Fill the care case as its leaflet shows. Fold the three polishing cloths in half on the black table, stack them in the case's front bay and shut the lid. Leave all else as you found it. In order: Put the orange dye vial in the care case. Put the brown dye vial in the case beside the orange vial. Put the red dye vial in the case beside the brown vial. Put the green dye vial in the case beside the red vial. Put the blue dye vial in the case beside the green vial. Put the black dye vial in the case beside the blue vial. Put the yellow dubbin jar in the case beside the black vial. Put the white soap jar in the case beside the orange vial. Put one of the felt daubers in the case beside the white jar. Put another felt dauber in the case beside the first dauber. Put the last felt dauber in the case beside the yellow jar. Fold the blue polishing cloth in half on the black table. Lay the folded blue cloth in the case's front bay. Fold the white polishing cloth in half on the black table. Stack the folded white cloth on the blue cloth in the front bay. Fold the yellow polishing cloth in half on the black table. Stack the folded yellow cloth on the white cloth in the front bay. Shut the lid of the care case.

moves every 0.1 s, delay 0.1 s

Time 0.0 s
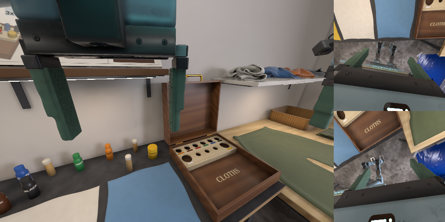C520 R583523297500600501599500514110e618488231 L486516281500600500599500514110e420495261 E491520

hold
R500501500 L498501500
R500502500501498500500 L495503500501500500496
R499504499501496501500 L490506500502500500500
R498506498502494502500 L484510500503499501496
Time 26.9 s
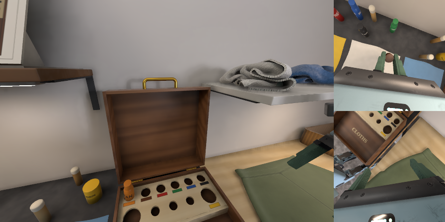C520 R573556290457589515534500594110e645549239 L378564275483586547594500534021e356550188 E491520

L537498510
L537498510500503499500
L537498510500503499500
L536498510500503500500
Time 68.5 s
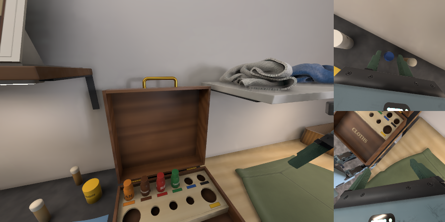C520 R573555290457589515534500594110e645549239 L323581298476586544588500548045e355549200 E491520

hold
L500500500500500500496
hold
L500500500500500500496
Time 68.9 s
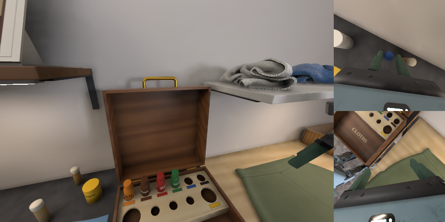C520 R573555290457589515534500594110e645549239 L323581298476586544588500548037e355549200 E491520

hold
hold
hold
L500500500500500500496
hold
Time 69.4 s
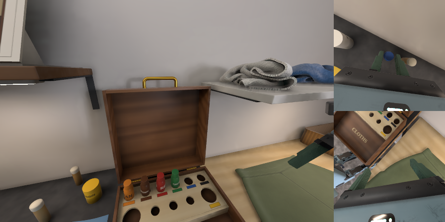C520 R573555290457589515534500594110e645549239 L323581298476586544588500548029e355549200 E491520

L500500500500500500496
hold
L500500500500500500496
hold
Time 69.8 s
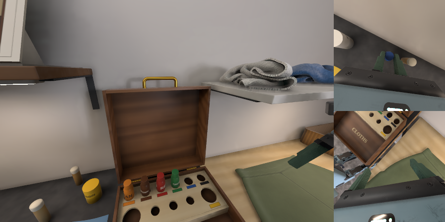C520 R573555290457589515534500594110e645549239 L323581298476586544588500548022e355549200 E491520

L500500500500500500496
hold
L500500500500500500496
hold
hold
L500500500500500500505
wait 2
L500496499
L500492497500499500500
L501489492500498500500
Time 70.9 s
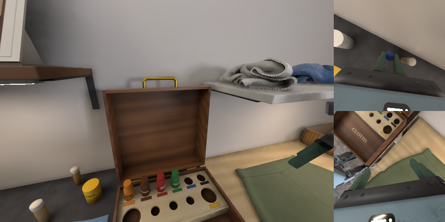C520 R573555290457589515534500594110e645549239 L323579297476586544588500548021e355549200 E491520

L503488485
L505490474
L507494464
Re500500501 L509495462e505510467
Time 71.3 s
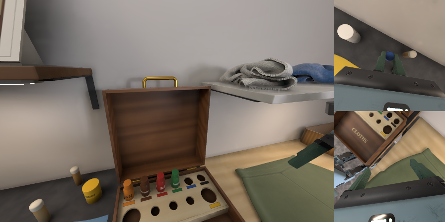C520 R573555290457589515534500594110e645549239 L325575286475586544587500550021e356550190 E491520

L512494464
L518492469
L524489473499501499500
L530487478
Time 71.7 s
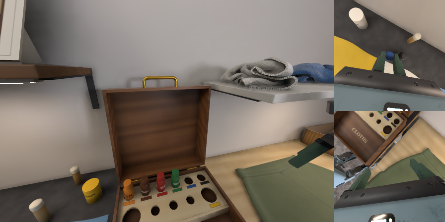C520 R574555290457589515534500594110e645548239 L333571272475586544587500549021e359553178 E491520

L533486483500502499500e505506489
L534488491e502504496
L535491498500502500500e500501501
L537493504500503500500e498498506
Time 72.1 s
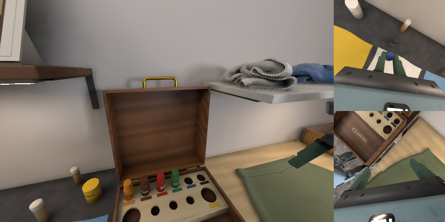C520 R574555290457589515534500594110e645549239 L348567267476586545588500547021e360555175 E491520

L537494507500504499500e497497510
Re501498499 L537494509500503499500e496495514
L538495510500503500500e495493516
L539496510499503500500e495493519
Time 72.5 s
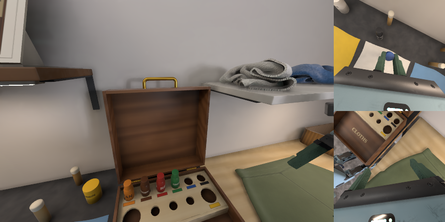C520 R573555290457589515534500594110e645549239 L362565270478586546590500544021e359554178 E491520

L539496510500503499500
L538497510500503499500
L537498509500503500500
L537498509500503500500
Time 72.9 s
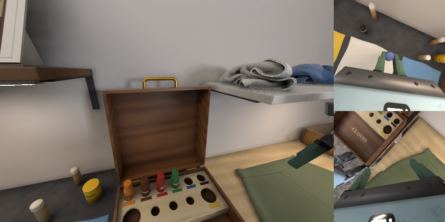C520 R573555290457589515534500594110e645549239 L381563275481587546592500539021e356549190 E491520

L537498509500503500500
L537499509500503500500
L537499510500503499500
L537498510500503499500
